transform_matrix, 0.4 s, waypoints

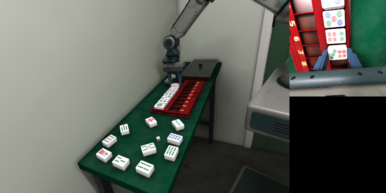R 595 -25 40, -9 6 -99, 95 29 -6, 45. Camera 53 693 421, 68 -59 -44, -70 -70 -14
matrix: -0.285 0.955 -0.087 0.595 0.955 0.291 0.064 -0.025 0.087 -0.065 -0.994 0.040; gripper: 0.045

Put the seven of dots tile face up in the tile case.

matrix: -0.288 0.958 0.006 0.592 0.958 0.288 -0.007 -0.022 -0.008 0.003 -1.000 0.033; gripper: 0.036
